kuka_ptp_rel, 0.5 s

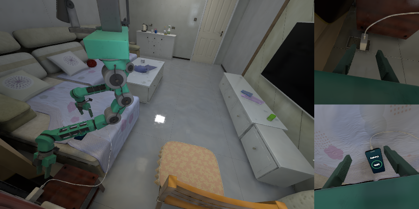R joints -36 -28 55 70 41 -121 13, 334 2 544, 0 -1 -100, -90 44 0, 92. L joints 17 -14 36 68 -2 -79 70, 472 478 505, 25 48 -84, -87 50 2, 55. Torso joints 61. Base. Camera -94 864 1334, -21 -75 -63, -98 20 9

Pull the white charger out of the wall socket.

R: PTP_REL {A1 -3.56, A2 5.09, A3 1.20, A4 -7.39, A5 -1.01, A6 1.49, A7 -1.54}
L: PTP_REL {A1 1.13, A2 4.98, A3 -3.87, A4 -3.04, A5 -3.48, A6 3.00, A7 3.24}
SET_torso({t1 -3.8})
